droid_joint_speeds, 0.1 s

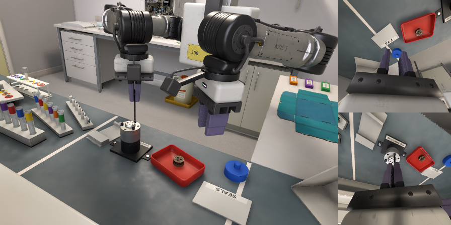R joints 97 5 -92 59 97 -93 17, 628 9 172, 0 0 -100, -60 80 0, 3. L joints 95 27 -84 56 89 -99 -13, 681 247 189, 0 0 -100, -68 -73 0, 24. Torso joints 221. Base. Camera 1070 363 414, -78 -43 -46, -51 86 6

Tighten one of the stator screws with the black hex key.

[0.02, 0.01, -0.06, 0.01, 0.04, 0.05, -2.00, 1.00, -0.01, 0.00, 0.00, 0.00, 0.00, 0.01, 0.00, 0.74, 0.010, 0.000, 0.000, 0.00]
